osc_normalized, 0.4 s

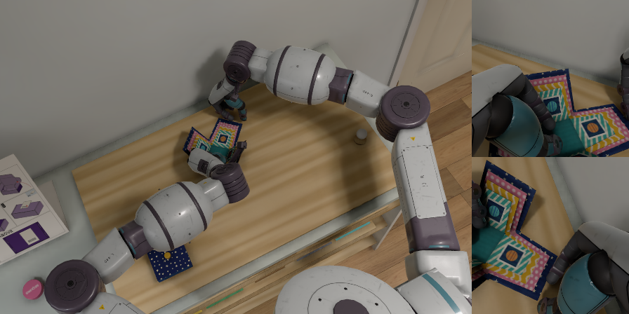R 876 -90 41, -31 -22 -93, 65 67 -37, 12, tips 21 35 153, 23 81 155, 9 55 93. L 779 32 37, 37 -36 -86, -70 -71 0, 2, tips 23 -43 153, 24 -76 155, 8 -55 93. Base. Camera 124 154 1342, 43 -12 -90, -44 -89 -9

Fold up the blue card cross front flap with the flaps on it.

[-0.008, 0.012, 0.114, 0.000, 0.000, 0.000, 0.77, 0.000, 0.000, 0.000, 0.000, 0.000, 0.000, 0.000, 0.000, 0.000, 0.000, 0.000, 0.000, 0.000, 0.000, 0.000, 0.79, -0.007, 0.003, 0.003, 0.003, 0.009, 0.000, 0.000, 0.000, 0.000, 0.000, 0.000, 0.000]
